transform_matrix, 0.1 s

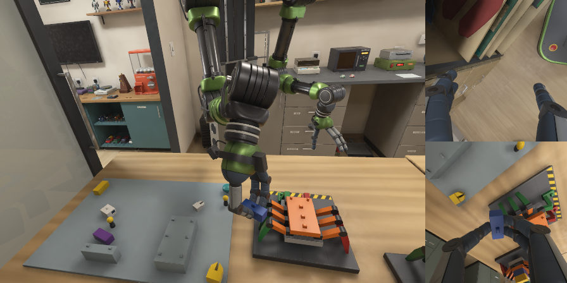R 594 -377 989, 12 13 -98, -41 91 7, 14, tips 0 -14 144, 12 17 146, -12 17 146. L 330 221 798, 42 0 -91, -91 0 -42, 126, tips 0 75 145, 12 -74 147, -12 -74 147. Base. Camera 841 -559 1312, -80 35 -48, 44 89 -8
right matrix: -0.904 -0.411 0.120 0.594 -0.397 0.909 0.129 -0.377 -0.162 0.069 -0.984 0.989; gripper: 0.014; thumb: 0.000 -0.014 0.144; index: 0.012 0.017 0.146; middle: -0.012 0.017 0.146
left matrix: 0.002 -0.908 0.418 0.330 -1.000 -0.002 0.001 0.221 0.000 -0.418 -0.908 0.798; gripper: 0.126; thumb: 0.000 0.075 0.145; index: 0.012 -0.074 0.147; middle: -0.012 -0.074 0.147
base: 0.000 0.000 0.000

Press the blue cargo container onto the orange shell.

right matrix: -0.725 -0.685 0.070 0.629 -0.668 0.725 0.169 -0.314 -0.166 0.076 -0.983 0.987; gripper: 0.000; thumb: 0.000 0.017 0.126; index: 0.012 -0.010 0.133; middle: -0.012 -0.012 0.132
left matrix: 0.002 -0.908 0.418 0.330 -1.000 -0.002 0.000 0.221 0.001 -0.418 -0.908 0.798
